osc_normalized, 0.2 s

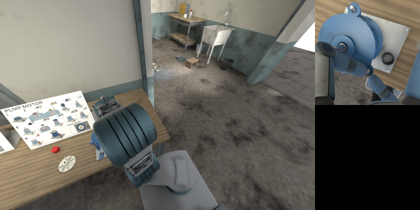R 393 280 137, 11 20 -97, -44 -87 -23, 12, tips 0 -16 127, 124 0 138, 0 15 127, -125 0 137. Base. Camera 12 132 733, 62 -27 -74, -39 -92 0

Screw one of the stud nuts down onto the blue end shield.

[-0.001, 0.001, 0.011, -0.067, -0.139, 0.650, 0.85, 0.000, 0.000, 0.000, 0.000, 0.000, 0.000, 0.000, 0.000, 0.000, 0.000, 0.000, 0.000, 0.000, 0.000, 0.000]
